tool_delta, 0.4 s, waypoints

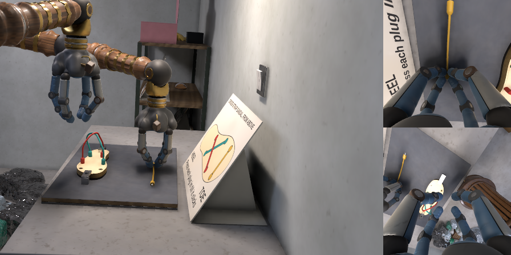R -303 257 1142, 0 100 0, -98 0 22, 38, tips 0 -29 179, 28 0 179, 0 29 179, -29 0 179. L -91 425 1283, 0 100 0, -63 0 -78, 13, tips 0 15 179, 15 0 178, 1 -17 179, -17 0 179. Camera 468, 2 23 97, 100 -7 0

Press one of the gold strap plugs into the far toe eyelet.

R501493496500500500499i500500500m500500500r500500500 L496524394490516486487t500495498i494500497m499507496r507500497
